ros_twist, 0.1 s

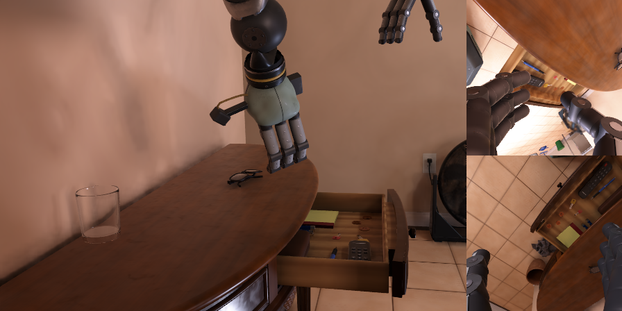R 544 -197 1075, 0 0 -100, 0 100 0, 126, tips 0 -75 145, 23 74 147, 0 74 147, -23 74 147. L 428 257 889, 39 -36 -85, 89 -10 45, 36, tips 0 29 145, 23 -25 147, 0 -25 147, -23 -25 147. Camera -256 715 1043, 86 -47 -19, -49 -87 -5

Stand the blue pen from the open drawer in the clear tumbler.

right_twist: {linear: {x: 0.000, y: 0.000, z: 0.000}, angular: {x: 0.00, y: 0.00, z: 0.00}}
right_gripper: {position: 0.126}
right_thumb: {thumb_x: 0.000, thumb_y: 0.000, thumb_z: 0.000}
right_index: {index_x: 0.000, index_y: 0.000, index_z: 0.000}
right_middle: {middle_x: 0.000, middle_y: 0.000, middle_z: 0.000}
right_ring: {ring_x: 0.000, ring_y: 0.000, ring_z: 0.000}
left_twist: {linear: {x: 0.004, y: -0.121, z: -0.106}, angular: {x: -0.02, y: 0.45, z: 0.59}}
left_gripper: {position: 0.035}
left_thumb: {thumb_x: 0.000, thumb_y: 0.000, thumb_z: 0.000}
left_index: {index_x: 0.000, index_y: 0.000, index_z: 0.000}
left_middle: {middle_x: 0.000, middle_y: 0.000, middle_z: 0.000}
left_ring: {ring_x: 0.000, ring_y: 0.000, ring_z: 0.000}
